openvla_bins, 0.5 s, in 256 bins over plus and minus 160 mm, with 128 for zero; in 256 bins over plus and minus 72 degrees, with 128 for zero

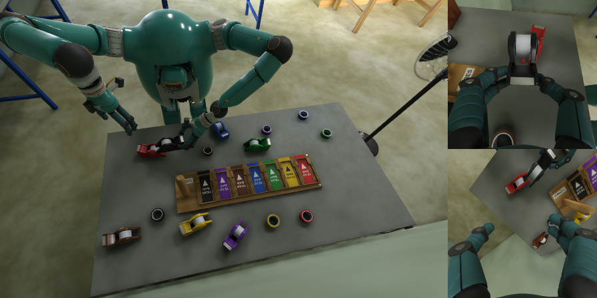R -341 -84 657, -4 48 88, 89 43 -19, 92, tips 0 -57 146, 12 52 147, -12 52 147. L -193 -36 916, -74 53 42, -29 -81 50, 38, tips 0 27 145, 12 -28 146, -12 -28 146. Base. Camera 879, 3 -50 -87

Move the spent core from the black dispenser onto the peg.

107 210 169 126 162 196 129 128 138 128 128 120 128 128 120 128 45 178 107 113 101 97 48 128 128 128 128 128 128 128 128 128 128 128 128
